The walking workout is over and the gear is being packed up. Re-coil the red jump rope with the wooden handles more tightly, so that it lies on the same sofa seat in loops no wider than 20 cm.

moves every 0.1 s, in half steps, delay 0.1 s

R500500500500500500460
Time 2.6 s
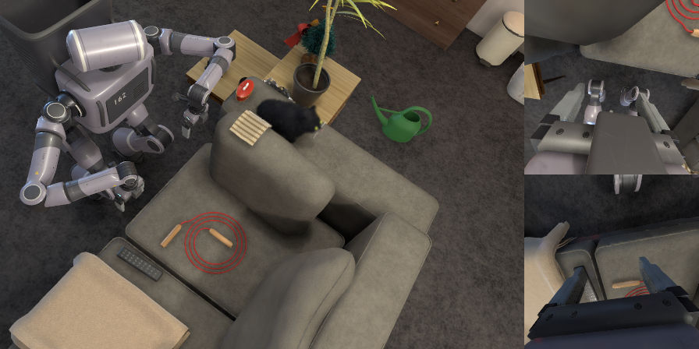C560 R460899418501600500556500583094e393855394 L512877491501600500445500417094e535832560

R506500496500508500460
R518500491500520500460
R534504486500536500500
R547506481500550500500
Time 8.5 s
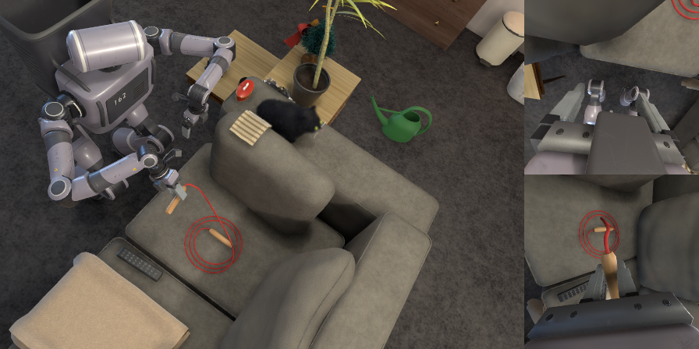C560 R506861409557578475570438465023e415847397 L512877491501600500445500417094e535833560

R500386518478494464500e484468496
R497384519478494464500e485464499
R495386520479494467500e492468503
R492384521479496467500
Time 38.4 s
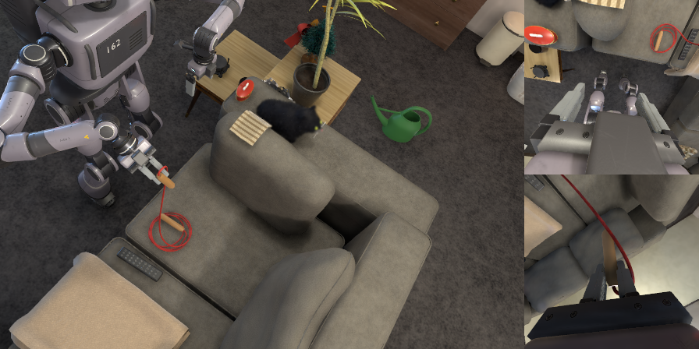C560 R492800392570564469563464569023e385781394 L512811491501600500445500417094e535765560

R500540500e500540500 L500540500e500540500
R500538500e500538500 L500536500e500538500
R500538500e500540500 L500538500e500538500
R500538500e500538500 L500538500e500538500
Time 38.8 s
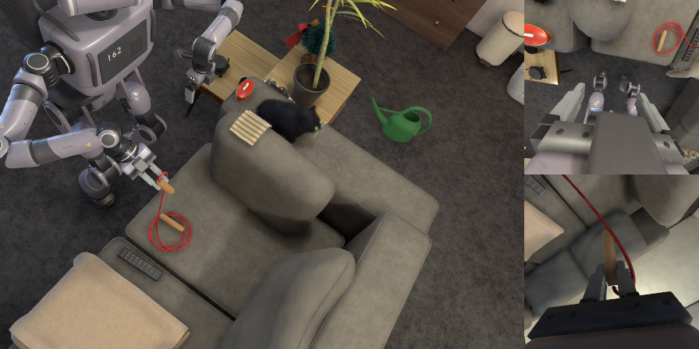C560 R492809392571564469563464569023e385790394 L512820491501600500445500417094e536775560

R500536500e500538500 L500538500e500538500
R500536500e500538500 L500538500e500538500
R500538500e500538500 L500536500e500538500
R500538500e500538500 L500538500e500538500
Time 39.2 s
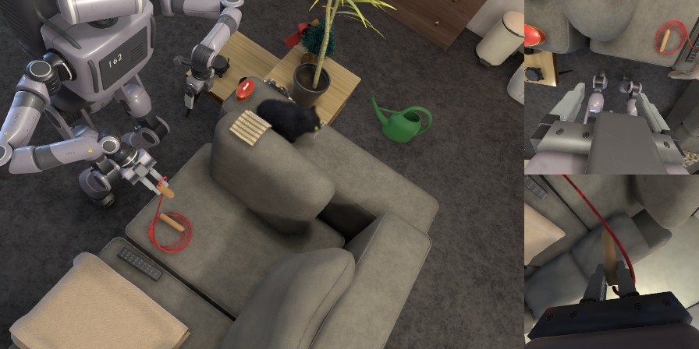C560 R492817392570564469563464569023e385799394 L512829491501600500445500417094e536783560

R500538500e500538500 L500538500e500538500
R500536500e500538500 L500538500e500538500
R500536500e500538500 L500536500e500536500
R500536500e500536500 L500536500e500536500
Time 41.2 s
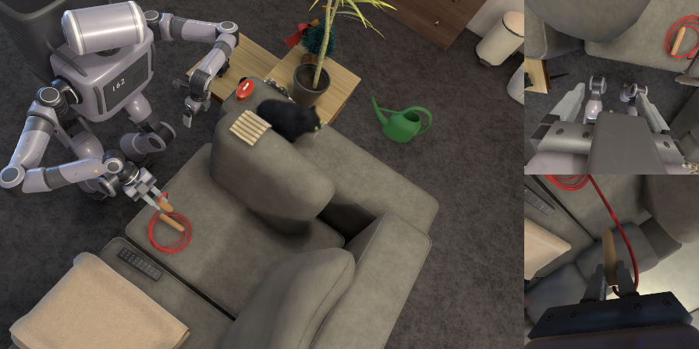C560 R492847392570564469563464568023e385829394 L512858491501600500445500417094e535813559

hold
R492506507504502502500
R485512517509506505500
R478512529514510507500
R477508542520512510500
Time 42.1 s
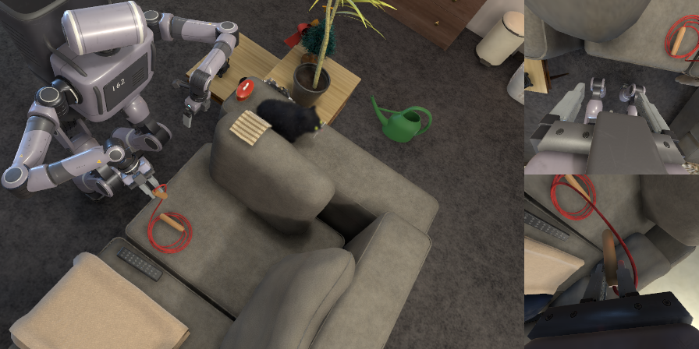C560 R486849405561575473574459553023e390828393 L512858491501600500445500417094e535813559

R502494566525520517500e565480504
R509500563527520518500e566482507
R513510554529520517500e558488509
R516520544530520515500
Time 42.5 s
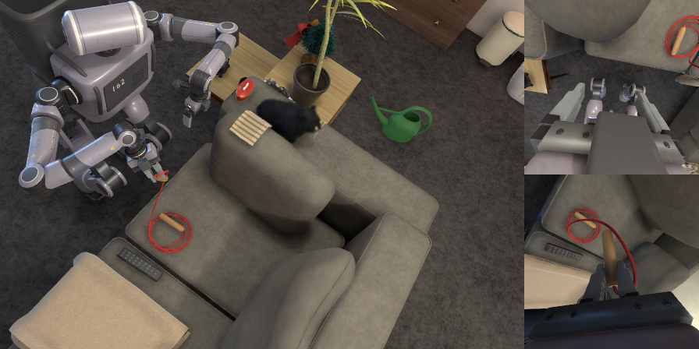C560 R487848419548585481585460534023e403824394 L512858491501600500445500417094e535813559

R518532531530520515500
R521542520530520515500
R523556507533522514500
R523566498534522513500
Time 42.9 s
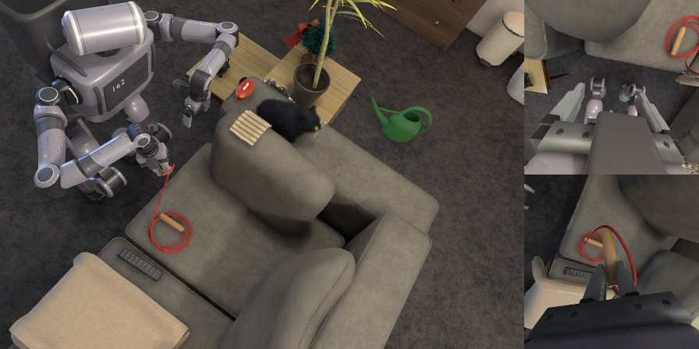C560 R491854426537593495593464512023e412826396 L512858491501600500445500417094e535813559

R525572490533524510500
R526578484532524507500
R524582479530524506500
R522584475531526505500
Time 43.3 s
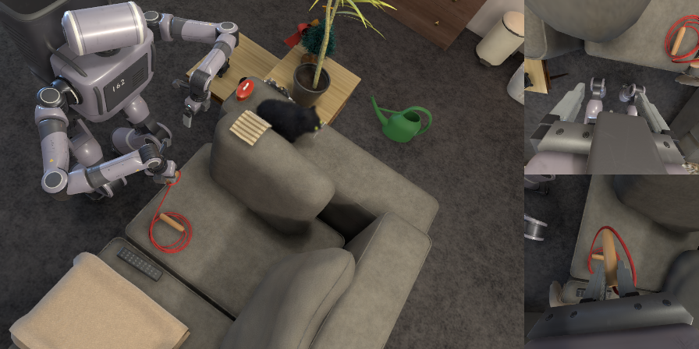C560 R496869424530595513595472488023e414834396 L512858491501600500445500417094e535813559

R521584472530528502500e487540503
R519586471530528499500
R516584472529530497500
R514584473529532497500
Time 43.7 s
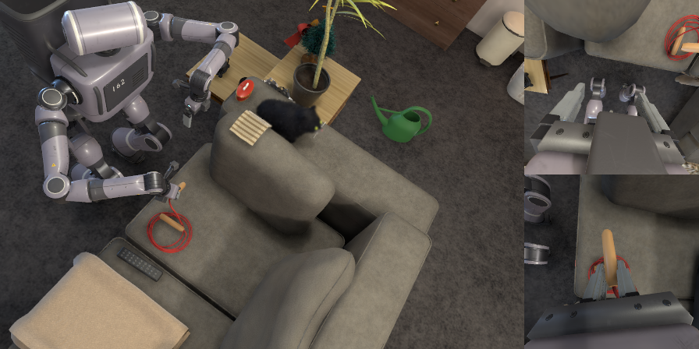C560 R501886419532591528591479464023e412843397 L512858491501600500445500417094e535813559

R510580471527532496500
R507578472525534495500
R503574472523536494500
R500570473521536493500
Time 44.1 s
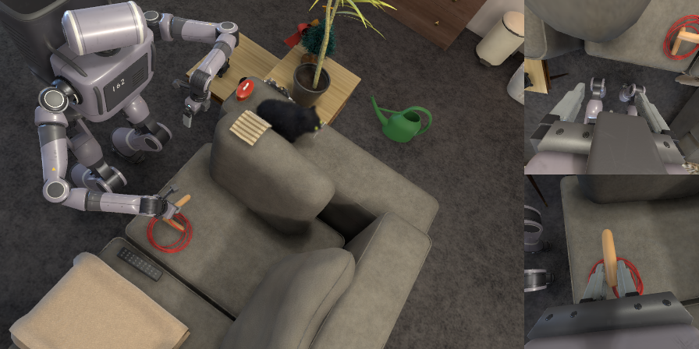C560 R503904413543583537579486440023e408853399 L512858491501600500445500417094e535813559

R497566471520538492500
R493564470520540492500e470528507
R491556469518542491500
R487552469513542491500
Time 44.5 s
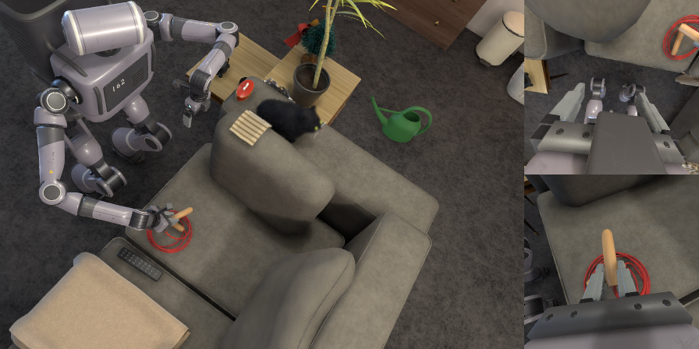C560 R502918407557574535559493420023e403861401 L512858491501600500445500417094e535813559

R484546474511544492500
R483544476508544493500
R481542479506546492500
R480538486505546494500
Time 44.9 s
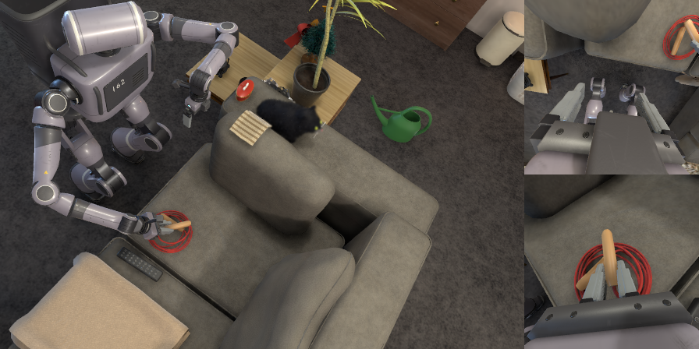C560 R499928400570568521530497405023e395865403 L512858491501600500445500417094e535813559

R485526495504534496500
R494514504502520496500
R503508513502514496500e486538524
R504506511501514498500e473572549
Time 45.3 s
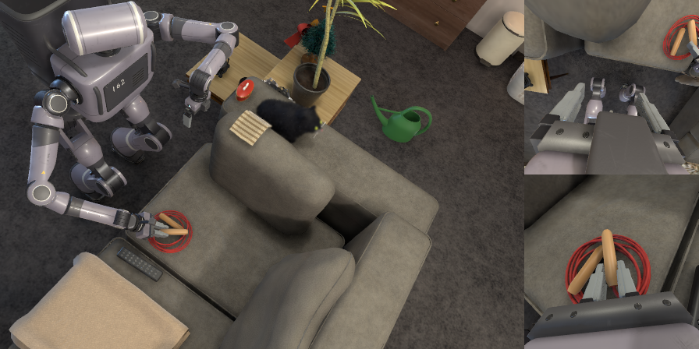C560 R496934399576565504506499400023e391866403 L512858491501600500445500417094e535813559

R495510502500516500500e468580562
R489512495500516500500e474568561
R495510502501518498500e482568571
R496514512501526498500e490584605
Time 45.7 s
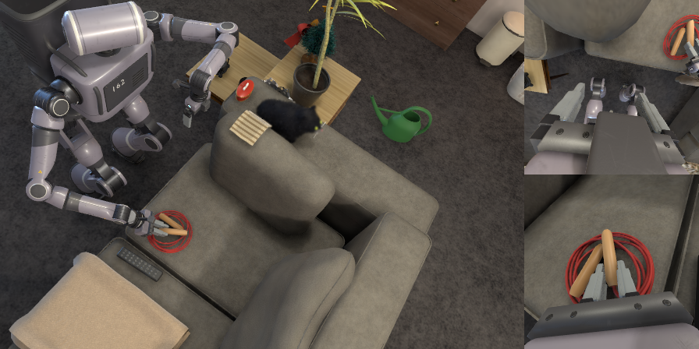C560 R495936400576565496496500400023e386880414 L512858491501600500445500417094e535813559

R493518514499532497500e499588630
R491516509500526500500e503562605
R495510502
R498504499 L500500500
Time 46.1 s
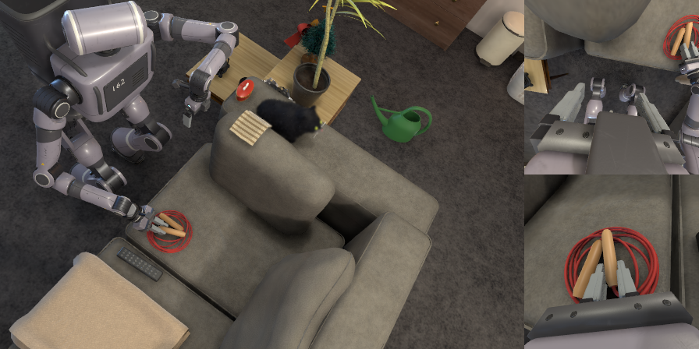C560 R493940402575564483477500403023e385896436 L512858491501600500445500417094e535813559

R500502500499500502500
hold
hold
R502502501502500501513
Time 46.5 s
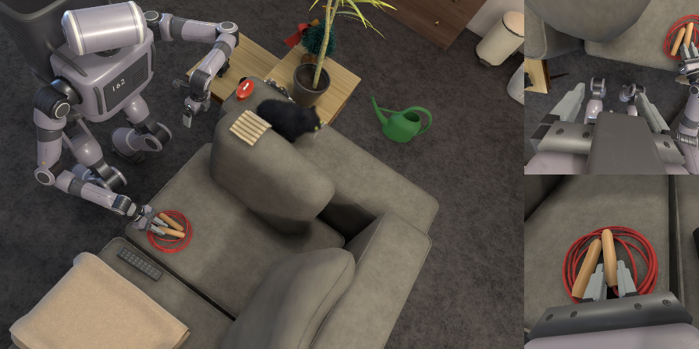C560 R493940402575564481476500403023e385896437 L512858491501600500445500417094e535813559

hold
hold
hold
hold
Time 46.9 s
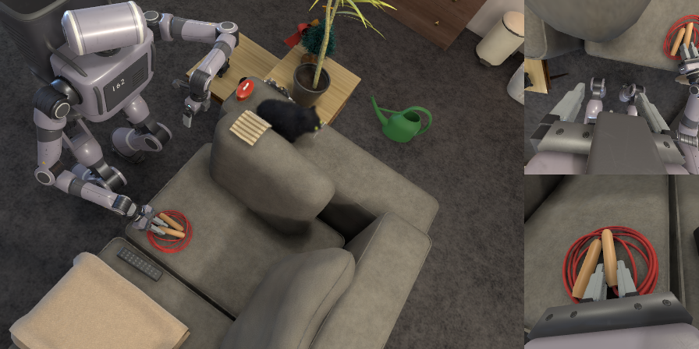C560 R493940402575564482476500403024e385896437 L512858491501600500445500417094e535813559

hold
R500498500
R497482501e497504510
R491458500e496510525
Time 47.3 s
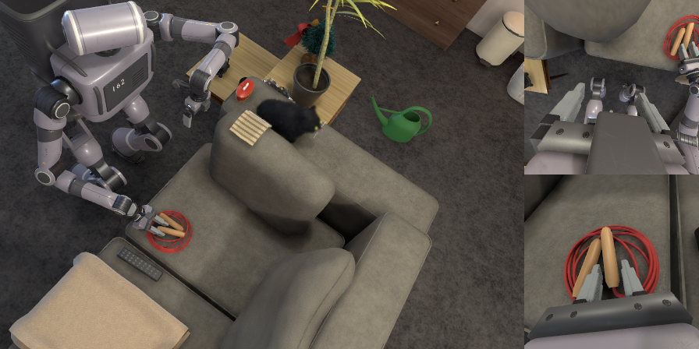C560 R493940402574564482476500403036e385896437 L512858491501600500445500417094e535813559

R481432497e494514535
R471418490e493514537
R461414485e494512538
R450414479e499512538
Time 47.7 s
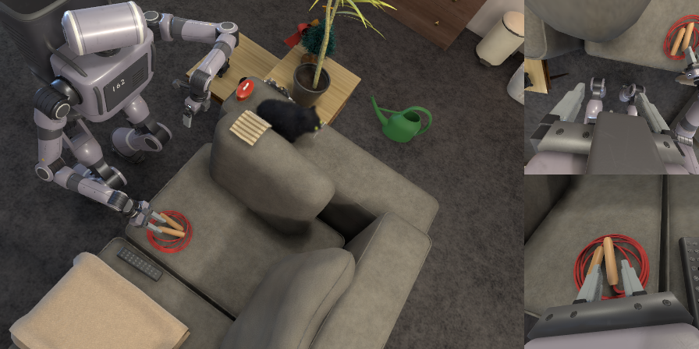C560 R489928402574564482476500403036e384899444 L512858491501600500445500417094e535813559

R444420474e504510536
R439430469e505508525
R445442472e495500506
R455458477
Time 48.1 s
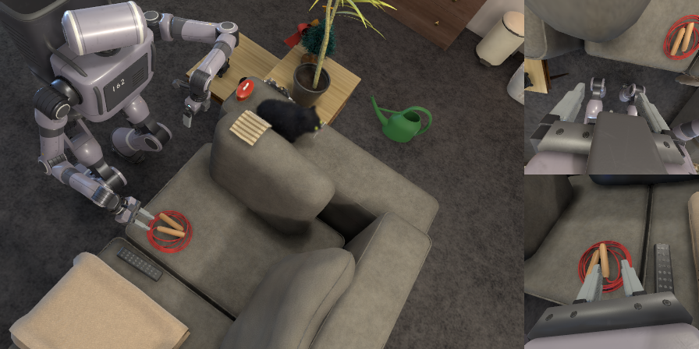C560 R478911397574564482476500403036e384901450 L512858491501600500445500417094e535813559

R473476486
R489492495
hold
hold
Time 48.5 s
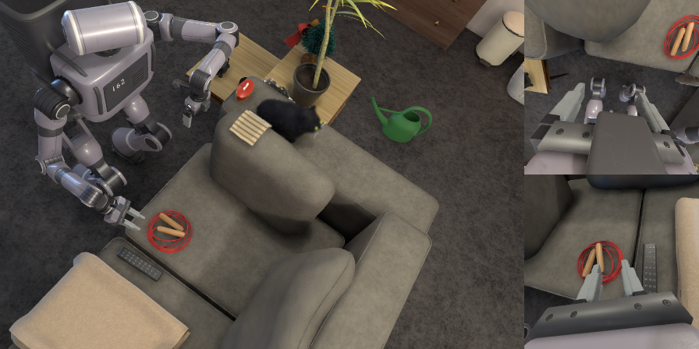C560 R471905394574564482476500403036e382900449 L512858491501600500445500417094e535813559

hold
hold
hold
hold
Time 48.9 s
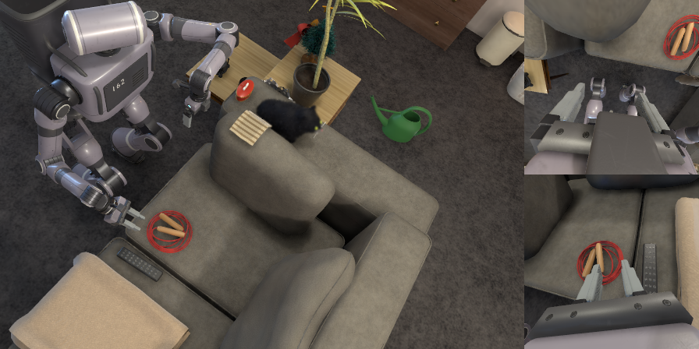C560 R471905394574564482476500403036e382900449 L512858491501600500445500417094e535813559

hold
hold
hold
hold
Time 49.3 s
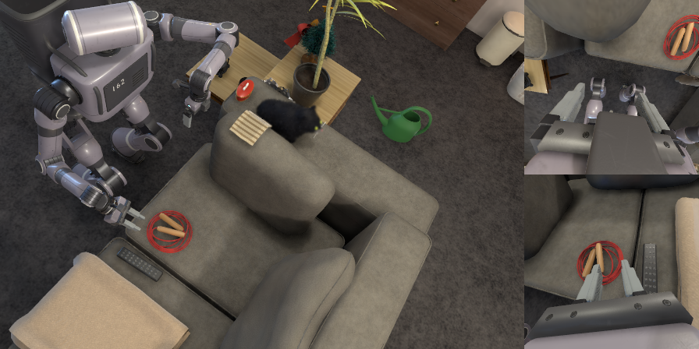C560 R471905394574564482476500403036e382900449 L512858491501600500445500417094e535813559

done
